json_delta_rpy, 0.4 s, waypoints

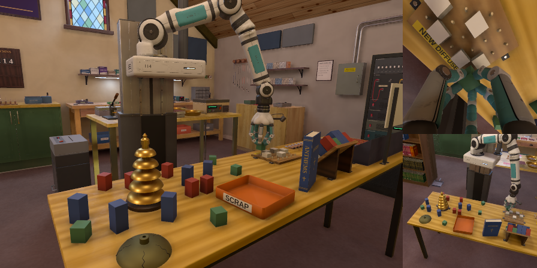R 264 474 794, 0 0 -100, 20 -98 0, 25, tips 0 -23 147, 20 -6 146, 8 18 144, -7 18 145, -21 -7 145. Camera 1189 -279 1055, -89 41 -19, 42 91 2

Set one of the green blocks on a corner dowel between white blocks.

{"arm": {"position": {"x": 0.7, "y": 0.9, "z": -4.8}, "rotation": {"roll": 0.3, "pitch": -0.4, "yaw": 0.5}, "grip": 0.07, "thumb": {"thumb_x": 0.0, "thumb_y": 30.1, "thumb_z": -20.0}, "index": {"index_x": -38.0, "index_y": 9.0, "index_z": -31.0}, "middle": {"middle_x": 5.0, "middle_y": -30.0, "middle_z": -14.0}, "ring": {"ring_x": -4.0, "ring_y": -32.1, "ring_z": -16.0}, "little": {"little_x": 35.0, "little_y": 10.2, "little_z": -27.0}}}
